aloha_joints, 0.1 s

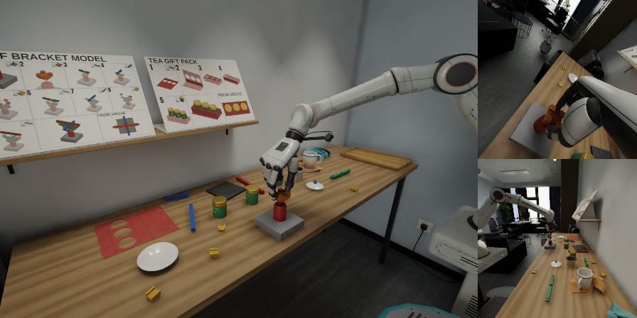R joints -32 34 81 25 63 -101, 554 464 140, -1 1 -100, -7 100 1, 26, tips 22 34 176, 22 97 178, 9 64 89, -14 61 79, -31 60 72. Torso joints 478. Base. Camera 16 998 536, 78 -52 -34, -56 -83 -1
[-0.559, 0.593, 1.415, 0.438, 1.097, -1.767, 0.19, 0.022, 0.034, 0.176, 0.022, 0.097, 0.178, 0.009, 0.064, 0.089, -0.014, 0.061, 0.079, -0.031, 0.060, 0.072, 0.478, 0.000, 0.000, 0.000]

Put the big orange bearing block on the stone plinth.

[-0.556, 0.606, 1.402, 0.434, 1.112, -1.788, 0.07, 0.024, 0.052, 0.172, 0.024, 0.080, 0.174, 0.009, 0.064, 0.088, -0.015, 0.061, 0.079, -0.030, 0.059, 0.073, 0.478, 0.000, 0.000, 0.000]
